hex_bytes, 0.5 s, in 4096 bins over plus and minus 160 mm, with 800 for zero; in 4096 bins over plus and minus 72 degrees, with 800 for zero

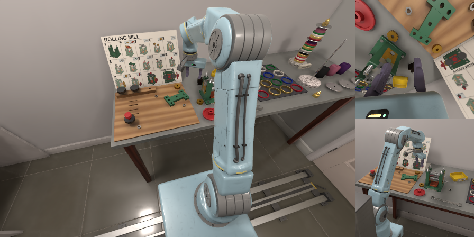R 55 398 609, 1 100 1, -96 1 27, 52. Base. Camera 557, 0 78 63, 100 0 0

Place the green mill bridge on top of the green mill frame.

8D1B19BD580380BC15481800800800
